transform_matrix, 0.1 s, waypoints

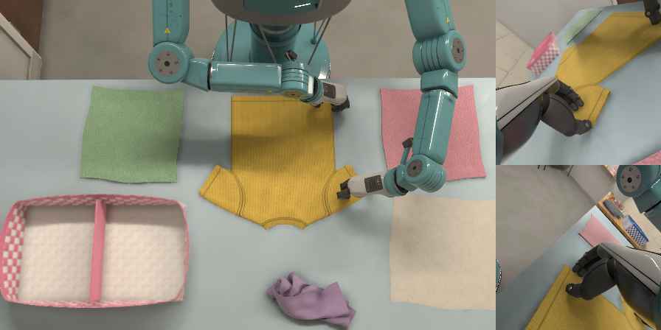R 379 117 796, 0 -2 -100, 0 100 -2, 26, tips 15 26 124, 21 67 126, 4 68 125. L 609 185 796, 0 0 -100, -14 99 0, 32, tips 15 -23 124, 21 -70 125, 4 -70 125. Base. Camera 843 -85 2042, -23 0 -97, 0 100 0
right matrix: -1.000 0.004 -0.003 0.379 0.004 1.000 -0.015 0.117 0.003 -0.015 -1.000 0.796; gripper: 0.026; thumb: 0.015 0.026 0.124; index: 0.021 0.067 0.126; middle: 0.004 0.068 0.125
left matrix: -0.990 -0.141 0.001 0.609 -0.141 0.990 0.000 0.185 -0.001 0.000 -1.000 0.796; gripper: 0.032; thumb: 0.015 -0.023 0.124; index: 0.021 -0.070 0.125; middle: 0.004 -0.070 0.125
base: 0.000 0.000 0.000

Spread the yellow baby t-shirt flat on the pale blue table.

right matrix: -1.000 0.004 -0.004 0.379 0.004 1.000 0.001 0.116 0.004 0.001 -1.000 0.794; gripper: 0.024; thumb: 0.015 0.028 0.124; index: 0.021 0.063 0.126; middle: 0.004 0.065 0.125
left matrix: -0.990 -0.143 0.000 0.609 -0.143 0.990 0.001 0.185 0.000 0.001 -1.000 0.792; gripper: 0.029; thumb: 0.015 -0.026 0.124; index: 0.021 -0.068 0.125; middle: 0.004 -0.067 0.125
